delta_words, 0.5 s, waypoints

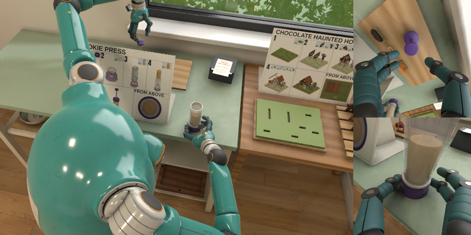R 97 928 706, -30 33 89, 92 -16 37, 57, tips 0 -28 147, 12 54 146, -12 40 147. L -146 777 1122, 2 100 -1, 70 -1 71, 48, tips 0 33 145, 12 -32 147, -12 -32 146. Base. Camera 954, 2 78 63, 100 -3 0

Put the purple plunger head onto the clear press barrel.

R right 0 close 15t500515496i500500500m500477496 L left 7 away 7 ccw 1 open 1t500500500i500500500m500500500 B500500500
